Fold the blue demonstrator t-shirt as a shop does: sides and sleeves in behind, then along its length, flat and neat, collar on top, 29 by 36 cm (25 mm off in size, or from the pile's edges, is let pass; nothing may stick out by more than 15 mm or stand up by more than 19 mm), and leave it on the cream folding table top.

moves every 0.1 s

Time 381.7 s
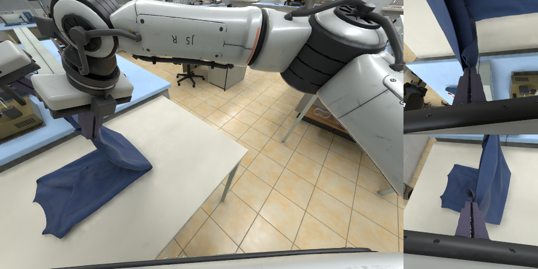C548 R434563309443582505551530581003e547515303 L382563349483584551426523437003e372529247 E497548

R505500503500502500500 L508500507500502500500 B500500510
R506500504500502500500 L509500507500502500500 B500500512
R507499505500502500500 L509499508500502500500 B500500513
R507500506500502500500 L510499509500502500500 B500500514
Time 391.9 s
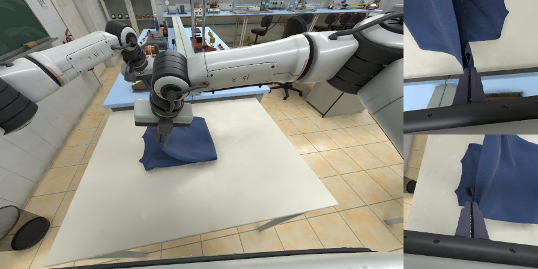C548 R469587325466590527593527526003e567518306 L453587389506593537401511487003e419532296 E497548

R487522497498500498500 L487523497497499502500
R487523497497500499500 L487523497497500502500
R487522497497500499500 L487522497497500501500
R488523497498500499500 L488522497497499501500
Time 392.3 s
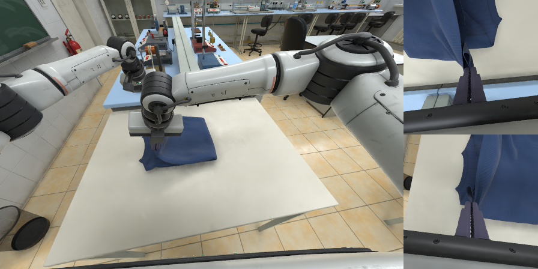C548 R463597324468592523593526525003e559523307 L447597387504595532401509486003e418536296 E497548

R489523497498500499500 L489523497497499501500
R490522498498501499500 L490523497497499501500
R491521499498501499500 L492521498498500501500
R492521499498500499500 L494521499498500502500
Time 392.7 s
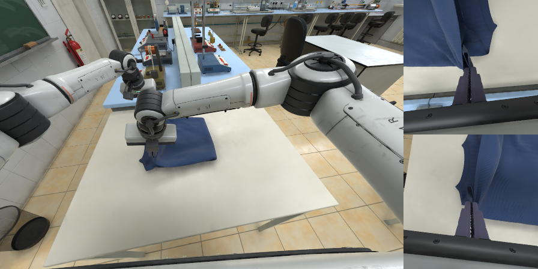C548 R459607323470593520594525523003e552529307 L443607386502596528401507485003e419540296 E497548

R494521499 L494521499
R495520499499500499500 L495521499499499502500
R495520499 L495520499
R495519499499500499500 L496518499
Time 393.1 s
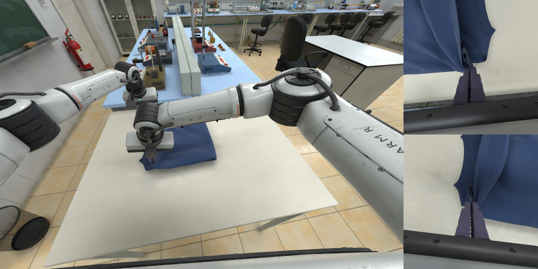C548 R456616323472594518594524523003e548535306 L441616386499596527401504484003e420544296 E497548

R498511499 L498512499500500501500
R499503499
R500500500
hold
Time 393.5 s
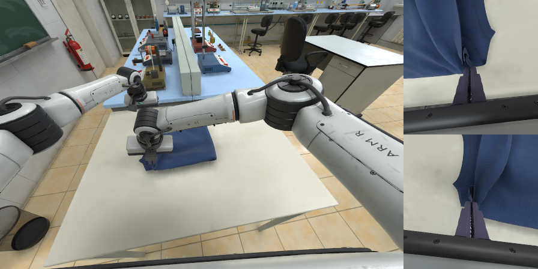C548 R455619322472594518595523523003e547536306 L440619386498596527401503484003e421545296 E497548

hold
hold
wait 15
R500503500 L500504500500500498500
R500507501500501499500 L499507500500501496500
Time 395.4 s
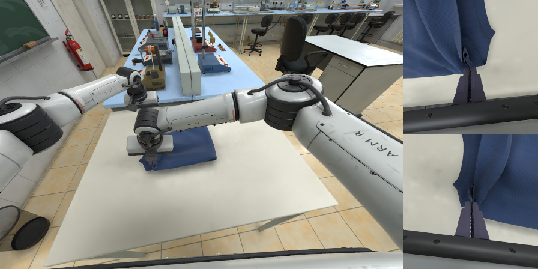C548 R455619323472594518595523523003e547537306 L440619386500596527401504484003e420546296 E497548

R500508501 L499509499501501495500
R500507502501500499500 L500508499501501495500
R500507501501500499500 L500508499501501496500
R500508501501500499500 L500508500501501496500
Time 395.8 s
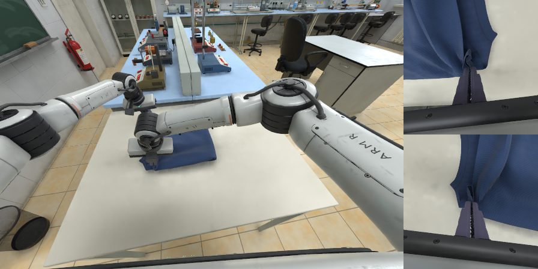C548 R455623323474595518595522522003e545538305 L440623385507596528402511485003e418548294 E497548

R500508501501500499500 L500509500501502496500
R500507501501501499500 L499507500501501496500
R500505501 L500505499500501497500
hold
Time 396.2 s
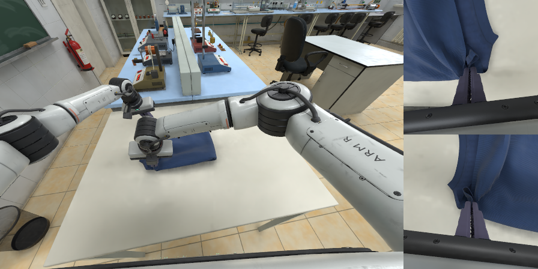C548 R455626323475595520595520522003e544540305 L440626385513595528402517487003e416551293 E497548

R500500500 L500500500500500500500
hold
hold
R498500500500500500507 L498501500500500500510
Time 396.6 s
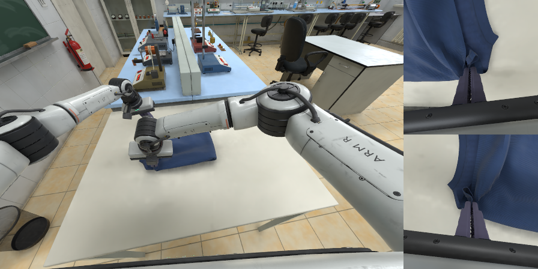C548 R455626323475595520595520522003e544540305 L440626385513595528402517487003e416551293 E497548

R496500500500500500516 L496503499500500500516
R495500499 L496503498
R496500499 L497502498
R498500500
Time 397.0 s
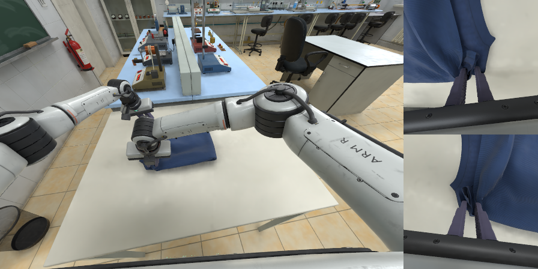C548 R454626323475595520595520522019e542540304 L438627384513595528402517487019e415551293 E497548

hold
hold
R499501500 L499500500
R496501499500499501500 L496500500499500501500
R493501499499499502500 L492500499499499502500
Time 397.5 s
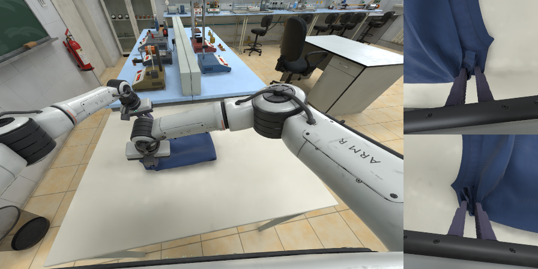C548 R453626323475595520595521522019e542540304 L437627384512595528402516487019e415551293 E497548

R490501499499499503500 L490500498500499503500
R489501498500499503500 L489500498500499503500
R489501498500500503500 L490500498499499503500
R492500498500500503497 L492499498499499503497
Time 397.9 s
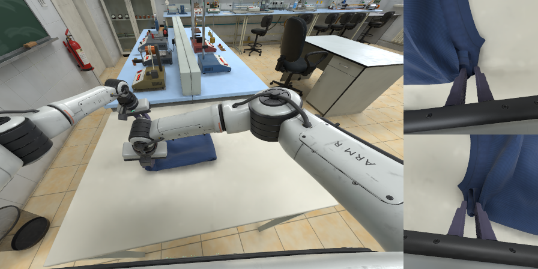C548 R448626322471594519594525523019e540542303 L433627383508596527402512486019e414550292 E497548

R499494498 L496494499500500503500
R506488497e507489504 L499488499500500502500
R510483495501500500500e510483504 L501483499
R512481493501500499500 L501480498499499502496
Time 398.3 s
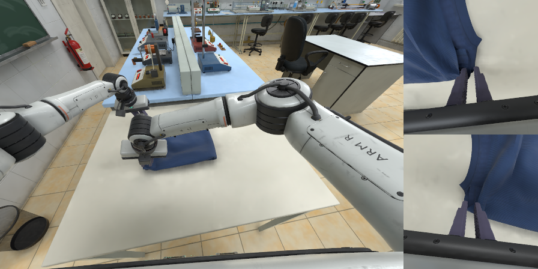C548 R450621321469593519594526523016e543537304 L432622383505596527401509485016e412547292 E497548

R513478493 L501476498
R515479493501500499497 L503477498499500502500
R516475493 L502474499
R517476493501500500500 L504475498500500501500
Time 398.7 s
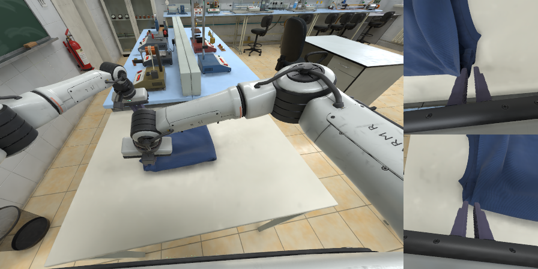C548 R456612318470593521594525524013e549531306 L433612382502596526401506485015e411543292 E497548

R511485496 L501484498500499501500
R503495498 L501495500500500501497
hold
R500501500
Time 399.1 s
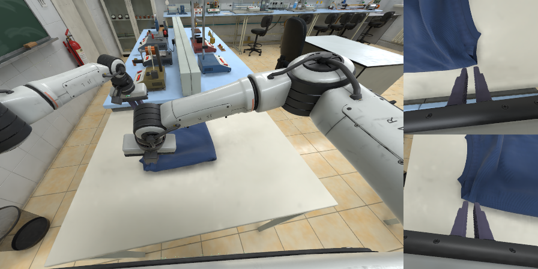C548 R459608316470593522594525524013e553528307 L434608382500596527401505484015e411541292 E497548

L500500500
hold
L500500500
hold
hold
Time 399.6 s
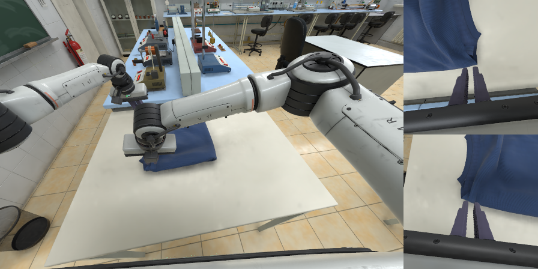C548 R459608317470593521594525524013e553528307 L434608382500596527401505484012e411541292 E497548

R514500506500503499500 L501500500
R527500513500506497503 L503500499
R533500516499507497500 L505500499
R533500515499507497504 L504500499500500500503
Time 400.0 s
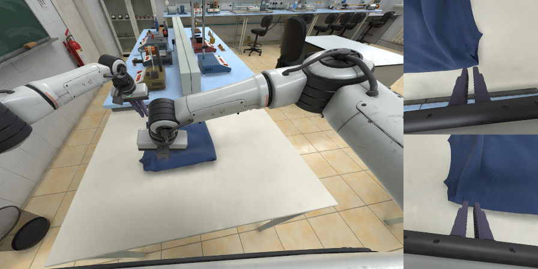C548 R470608322475594523596522516013e559527308 L435608382500596527401505484012e411541292 E497548

R533500515499507497500 L504500498
R532500515499507497500 L505500498
R532500515499507497500e521495499 L507501498499500500495
R533500515499506497500e521494498 L510502497
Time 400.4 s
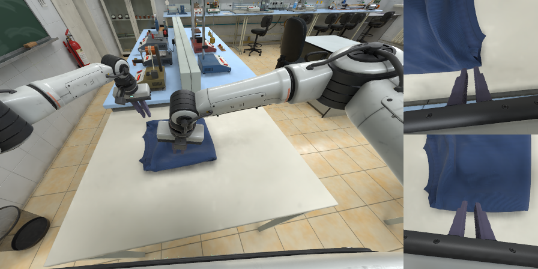C548 R485608328481595524598518505017e569525308 L438608381500597526401505484015e411540293 E497548

R533500515499506497500e519496498 L511502496499499500500
R532500515499507497504e520495497 L511501495
R532501515499507497500 L512502495499500500500
R532500514499507497505 L512503495
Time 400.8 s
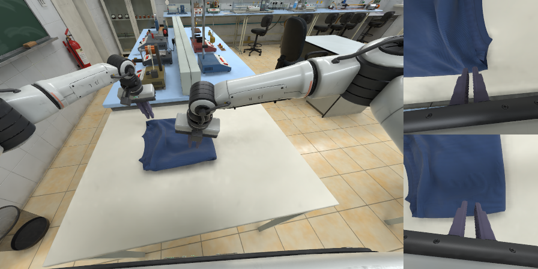C548 R497607334487596524599515496017e578523307 L442608379500597525401504484010e412540293 E497548

R532499515499507497500 L513502496499500501500
R532500515499507497500 L513503495498500501500
R532501515499507497500 L513503495498500500503
R533501514499507497503 L513503495499500500503
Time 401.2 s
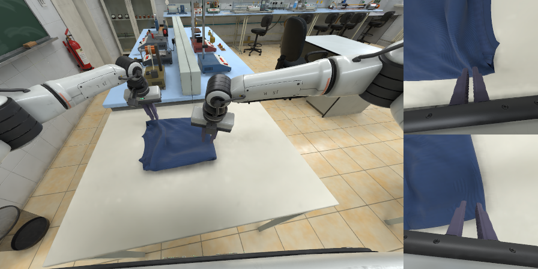C548 R513607342494597524598510484025e586522305 L448609377499597523401503483010e415541294 E497548

R533500514499507497500 L514503494499500500503
R532500515500507497500 L515503494499500500503
R532500515500507497500 L515504494499500501496
R532500515499507497500 L515504494499500501494
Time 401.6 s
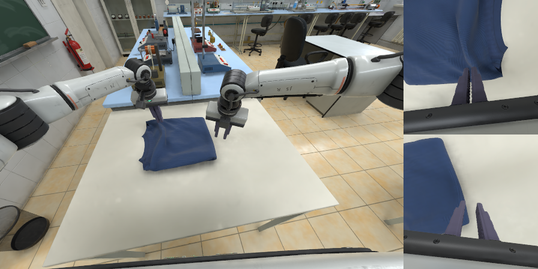C548 R527607348501597523596506474025e592523303 L455611374498598521401502483003e417541295 E497548

R533500515499507498500 L515504494
R532500514499506498504e511496495 L516504494499500500500
R532500514499506497500e509498496 L516504494
R532499514499507497505e509500496 L517504494499500500495
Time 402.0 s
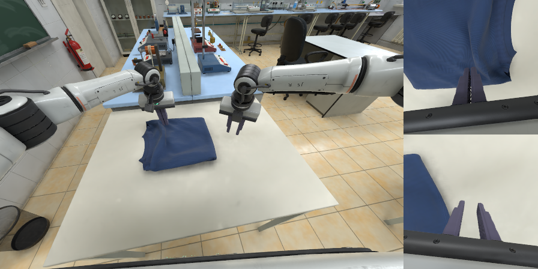C548 R542608355506598521593502464030e598523301 L462613372498598520401501483000e420542296 E497548

R533500514499507497500e508499496 L517504494498500500500
R532500515500507497500e506500497 L518504494
R532500515500507497500 L518504493499500501500
R532500514499507497503 L518504493499500501500
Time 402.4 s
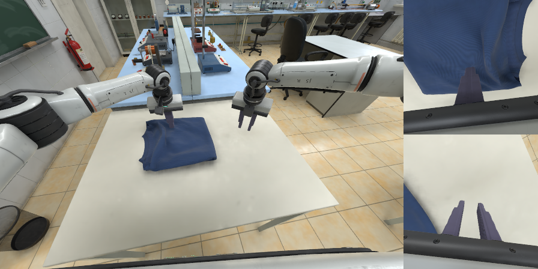C548 R556607361512597519589498455033e601523299 L470615369497598518401500483000e424543298 E497548

R532500514499507497500 L518504493
R532500514499507497500 L517504493499499500500
R532500514500507497500 L510502496
R533500514500506497503 L503501499
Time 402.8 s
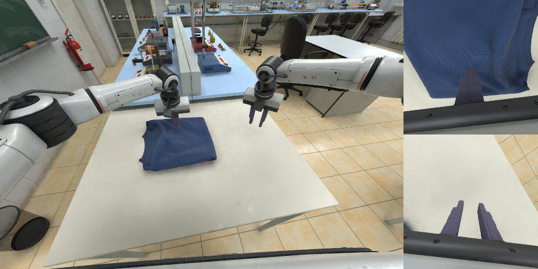C548 R570607367518597516583494445036e602524299 L475616366497598517402500482000e428543299 E497548

R532500514499506497500
R532499514499507497500 L500500500
R532499514500507497500
R532500514500507497500
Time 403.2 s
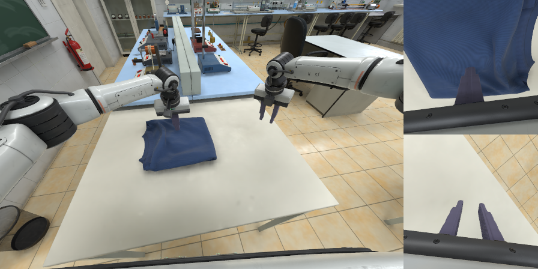C548 R584607374523596513577490437036e602526299 L476616366497598517402500482000e428543298 E497548

R531500514499507497500
R529500513499506497503
R518499508
hold
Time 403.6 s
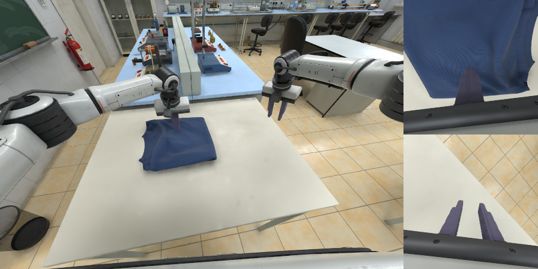C548 R594607378527596510572486432036e598529301 L476616366497598517402500482000e428543298 E497548

hold
R500500501
hold
hold
hold
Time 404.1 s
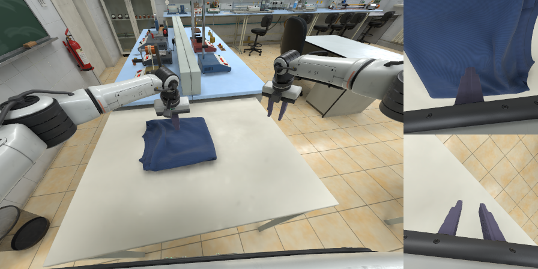C548 R594607378527596510572487432039e598529301 L475616366497598517402500482000e428543298 E497548

L511496495500504499510
L522492489500508498509
L527490487500509498500
L527490486500509498500
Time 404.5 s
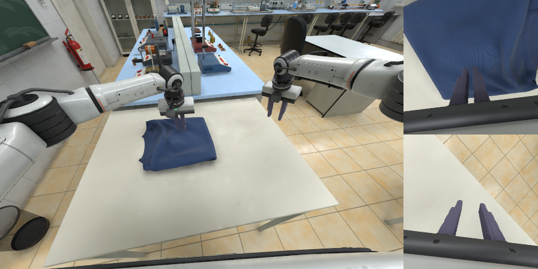C548 R594607378527596510572487432039e598529301 L483613363501598518400502491010e429542299 E497548

L527491486500509498500
L528492486500509498507
L529493486500509498500
L528493486500509497511
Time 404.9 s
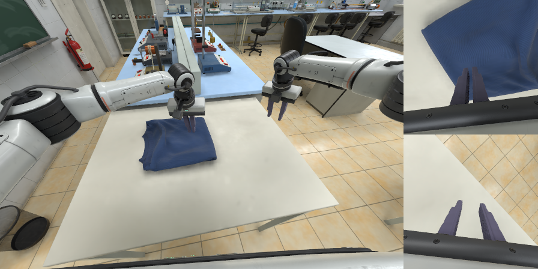C548 R594607378527596510572487432039e598529301 L495609357506598518400505505008e432541299 E497548

L529494486499509497500
L529495486499509498514
L532497484500509498500
L535499483500509498504
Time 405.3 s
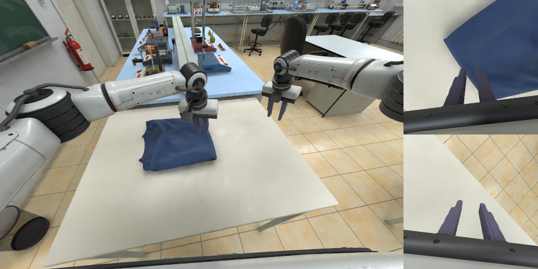C548 R594607378527596510572486432039e598529301 L509607350512598516402509519022e437541300 E497548

L536500483500509497500
L536500483500508497503
L536500482500509498500
L537500482500509498503
